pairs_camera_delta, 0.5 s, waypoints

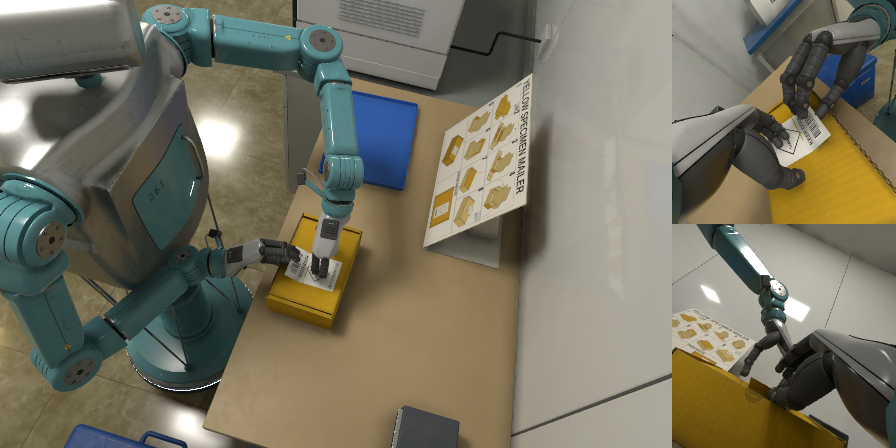R -99 72 1008, 88 17 45, 48 -37 -80, 25, tips 12 24 124, 21 64 126, 4 65 125. L -30 73 1028, -5 44 90, 17 -88 44, 49, tips 15 -16 125, 22 -82 125, 5 -78 125. Base. Camera 1843, 7 -54 -84

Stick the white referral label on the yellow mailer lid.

R: position x=-20 y=-8 z=+2 rotation rx=+0.3 ry=-0.5 rz=-0.2 grip=-5 thumb thumb_x=+4 thumb_y=+5 thumb_z=+0 index index_x=+1 index_y=+1 index_z=+0 middle middle_x=+0 middle_y=+0 middle_z=+0 | L: position x=+2 y=+4 z=+14 rotation rx=+2.1 ry=+0.1 rz=-0.5 grip=+5 thumb thumb_x=+0 thumb_y=+0 thumb_z=-1 index index_x=-2 index_y=-4 index_z=+1 middle middle_x=-1 middle_y=-4 middle_z=+1 | base forward=+0 left=+0 turn_left=+0.0
